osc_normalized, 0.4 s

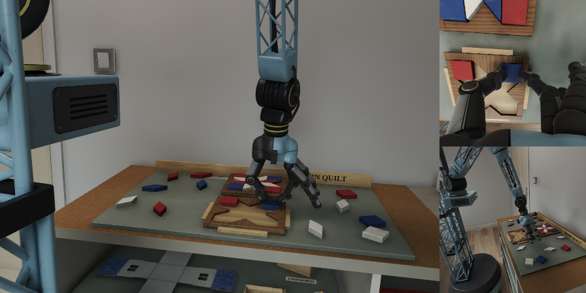R 599 -303 56, 19 2 -98, 13 -99 0, 21, tips 0 -23 176, 30 113 166, 0 21 179, -30 113 166. Camera -352 -446 391, 93 29 -21, 30 -95 2

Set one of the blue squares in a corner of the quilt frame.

[0.000, -0.001, 0.000, 0.000, 0.000, 0.000, 0.69, 0.000, -0.041, 0.008, 0.000, 0.057, -0.041, 0.000, 0.046, 0.007, 0.000, 0.057, -0.041]
